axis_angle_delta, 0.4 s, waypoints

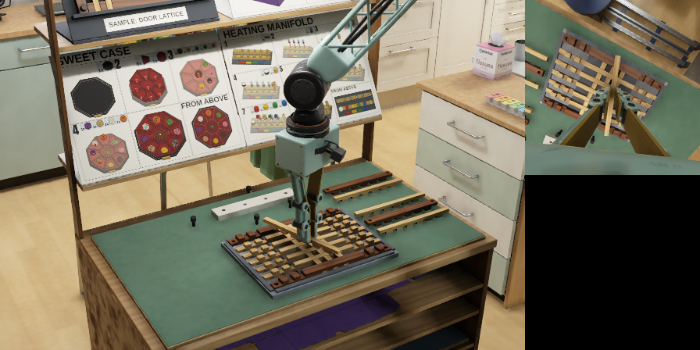R 576 526 94, 0 -2 -100, -32 95 -1, 11. Base. Camera -620 1306 950, 78 -43 -45, -49 -87 0

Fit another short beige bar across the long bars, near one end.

position: 1.0 7.7 -0.2; rotation: 0.06 -0.02 -1.00 16.3; gripper: 0.0
base: 0.0 0.0 0.0
